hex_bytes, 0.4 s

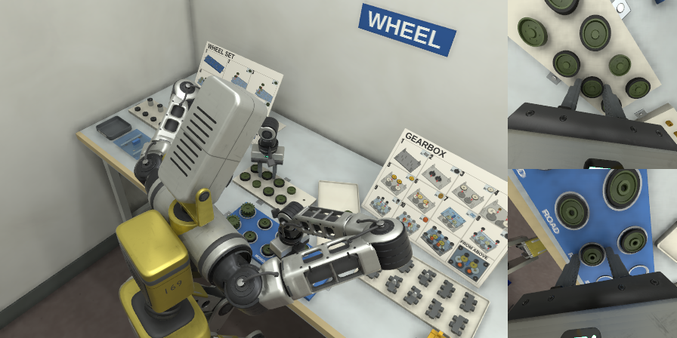R 103 1015 686, 0 100 0, 78 0 63, 48. L 52 1017 1064, 0 100 0, -99 0 14, 39. Base. Camera 1045, 0 68 73, 100 0 0

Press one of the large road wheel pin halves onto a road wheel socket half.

7E980D5538008008008F28C37EC577800800800FFF800800800
